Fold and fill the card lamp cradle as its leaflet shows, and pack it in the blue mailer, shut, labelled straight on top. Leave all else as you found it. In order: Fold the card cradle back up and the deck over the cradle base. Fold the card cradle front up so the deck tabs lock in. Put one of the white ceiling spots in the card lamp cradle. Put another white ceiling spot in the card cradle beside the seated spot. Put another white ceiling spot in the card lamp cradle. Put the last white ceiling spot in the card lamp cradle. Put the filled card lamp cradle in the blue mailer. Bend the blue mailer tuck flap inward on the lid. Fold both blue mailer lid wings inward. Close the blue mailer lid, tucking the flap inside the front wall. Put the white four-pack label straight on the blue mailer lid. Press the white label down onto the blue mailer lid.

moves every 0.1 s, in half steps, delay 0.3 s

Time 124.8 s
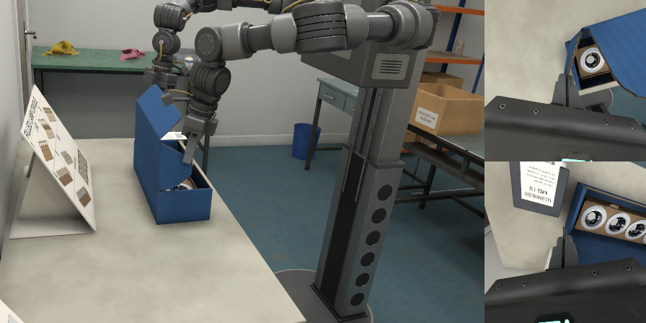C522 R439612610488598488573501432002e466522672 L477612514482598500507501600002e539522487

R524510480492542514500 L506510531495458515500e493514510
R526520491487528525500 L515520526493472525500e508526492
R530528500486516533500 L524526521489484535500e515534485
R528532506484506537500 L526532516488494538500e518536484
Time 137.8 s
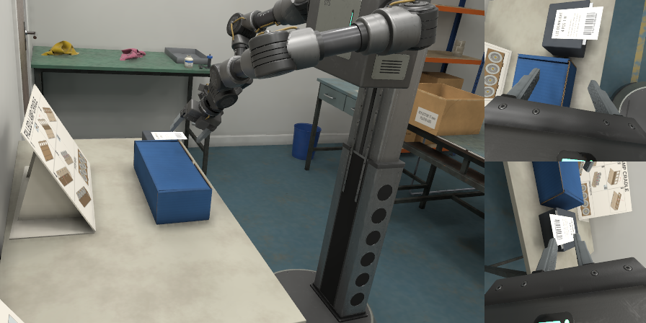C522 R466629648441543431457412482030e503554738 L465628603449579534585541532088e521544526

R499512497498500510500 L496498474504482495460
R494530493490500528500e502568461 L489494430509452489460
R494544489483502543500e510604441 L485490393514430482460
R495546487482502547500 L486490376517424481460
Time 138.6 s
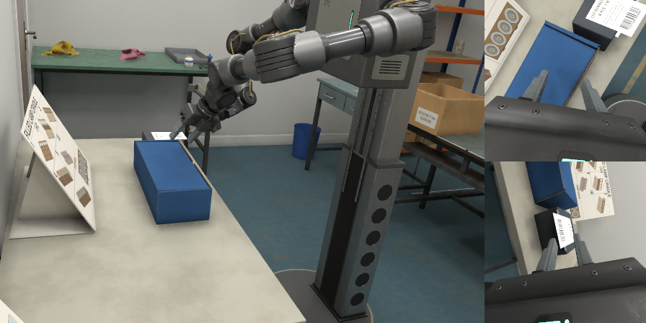C522 R464636646434520428479403492030e505571729 L463626585447582520568528567053e524545517

R478506475497500512500e516534474 L494490379512432481500
R489504486 L491490380514428482500
L488494403515422480500
L483496438516416479500
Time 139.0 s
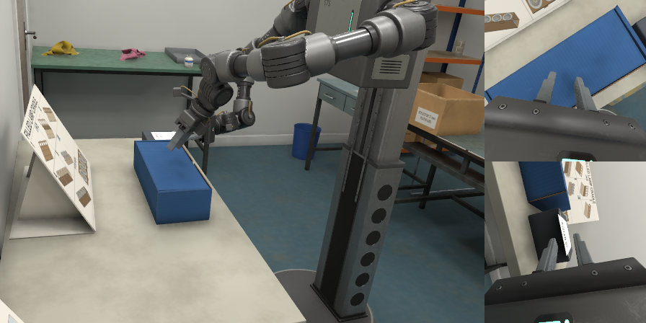C522 R460640641431502428498400499030e511585719 L461624561451587503532514594034e528545508

R499500502498500499470 L488498473514430482500
L494500493507460490500
L498502499502488496500
R503498499
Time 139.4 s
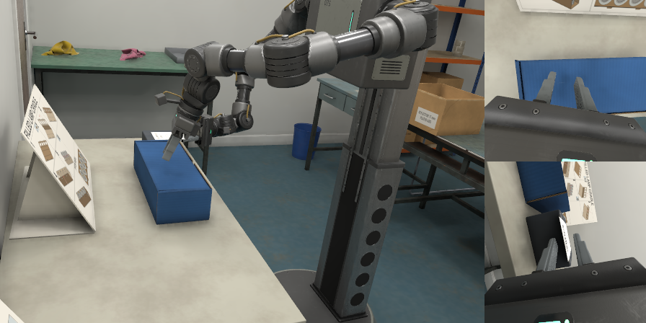C522 R459640639431501428500400499030e512587718 L459622541465593491480502598034e527543509

hold
hold
hold
hold
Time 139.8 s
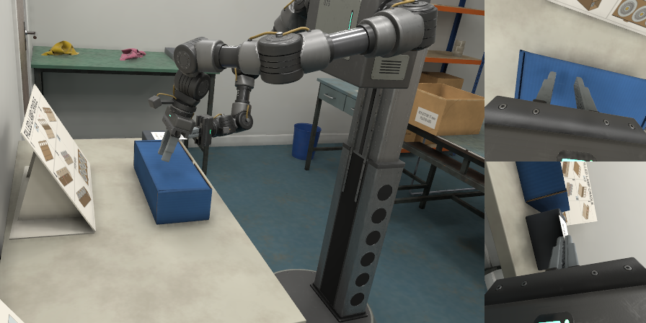C522 R458640640431500428500400500000e512587717 L458623540472595489463500593034e525543513

hold
hold
hold
hold
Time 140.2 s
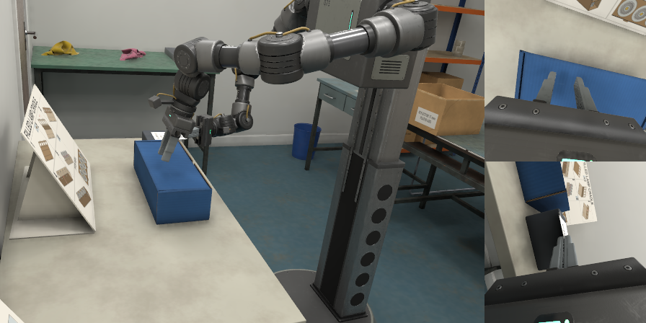C522 R458640640431500428500400500000e512587718 L458623540472595489463500593034e525543513

L503498499
hold
hold
L500500500
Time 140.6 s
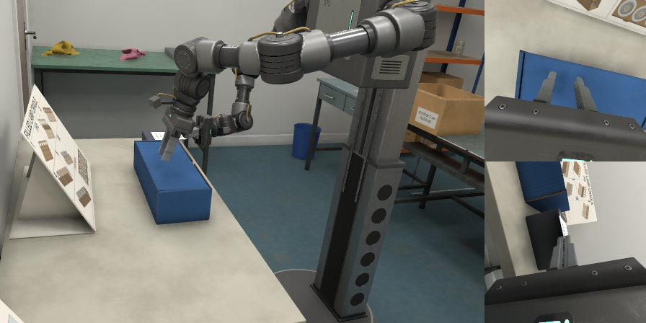C522 R458640640431500428500400500000e512587718 L458623540471595489463500593034e525543513

hold
hold
R514494504
R525488509
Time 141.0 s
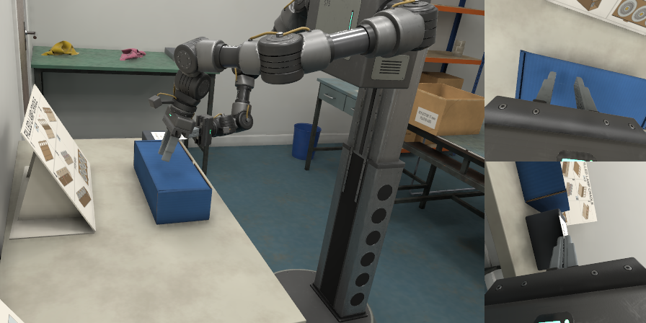C522 R458640640431500428500400500000e512587718 L458622540471595489463500593034e525543513

R528472510501500498500e512480538
R518456508502502494500
R506442501503500493500
R495434491504500491500
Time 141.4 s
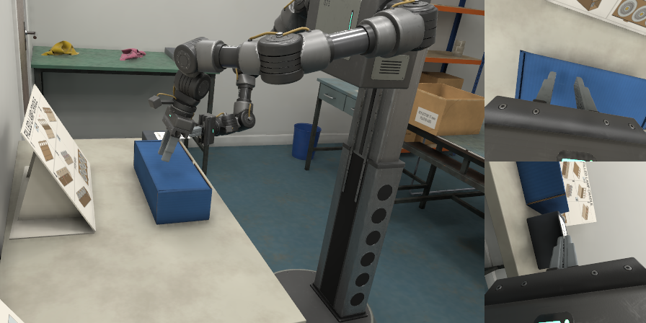C522 R462639640431501428499400500000e513586719 L458623540471595489463500593034e525543513

R492436468505498489500
R498444445505498489500
R505464417503500493500
R509484399502500494500
